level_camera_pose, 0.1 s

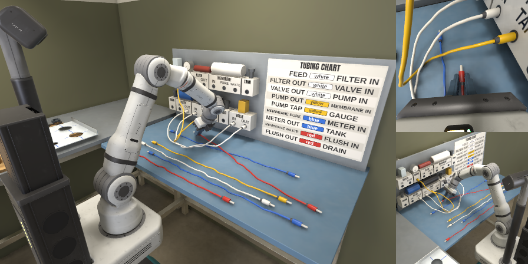R -12 502 1138, -38 80 47, 78 0 63, 13. Camera 531, -1 40 92, 100 2 0
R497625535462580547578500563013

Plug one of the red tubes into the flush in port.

R499619529466580550582500557000
